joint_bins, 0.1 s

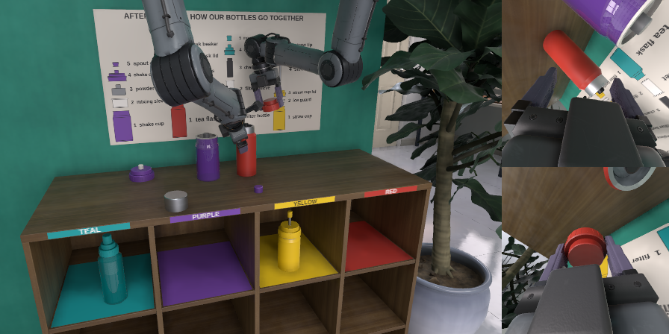R joints 14 3 -18 92 -19 -110 -110, 478 -171 1140, -1 -25 -97, 56 80 -21, 65. L joints -27 -6 -29 96 15 -16 100, 377 -18 1058, 78 -28 -56, 62 24 75, 94. Torso joints 768. Base. Camera -792 275 1354, 91 -26 -32, -28 -96 0

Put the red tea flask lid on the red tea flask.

125 119 130 127 118 131 107 150 130 127 138 116 106 147 162 255 128 128 128 128
